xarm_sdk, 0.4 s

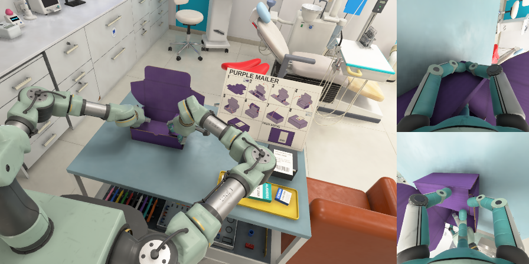R 611 -142 85, 39 21 -90, -75 63 -19, 40, tips 0 -33 147, 8 14 138, -31 18 147. L 720 77 32, 74 5 -67, 60 39 70, 5, tips 0 12 144, 5 1 140, -13 -6 144. Base. Camera -115 -286 809, 72 7 -69, 18 -98 9
right.set_servo_cartesian([610.8, -141.5, 85.1, -168.3, 23.8, -125.1])
right.set_gripper_position(242)
right.move_thumb(0.0, -33.3, 146.8)
right.move_index(8.1, 13.7, 138.3)
right.move_middle(-30.7, 17.7, 147.0)
left.set_servo_cartesian([719.6, 76.5, 32.2, 133.7, 15.0, 107.9])
left.set_gripper_position(29)
left.move_thumb(0.0, 11.5, 144.2)
left.move_index(5.4, 1.4, 139.8)
left.move_middle(-12.8, -5.8, 143.6)
base.move(0.0, 0.0, 0.0)

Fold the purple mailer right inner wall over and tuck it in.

right.set_servo_cartesian([616.3, -147.0, 56.8, -164.7, 22.4, -126.3])
right.set_gripper_position(399)
right.move_thumb(0.0, -32.9, 147.1)
right.move_index(53.6, 23.7, 148.1)
right.move_middle(-28.5, 16.9, 146.7)
left.set_servo_cartesian([717.8, 77.4, 27.2, 132.4, 15.8, 105.0])
left.set_gripper_position(73)
left.move_thumb(0.0, -9.8, 130.7)
left.move_index(-14.7, 8.6, 124.7)
left.move_middle(14.4, 8.2, 123.6)
base.move(-0.6, 0.0, 0.0)
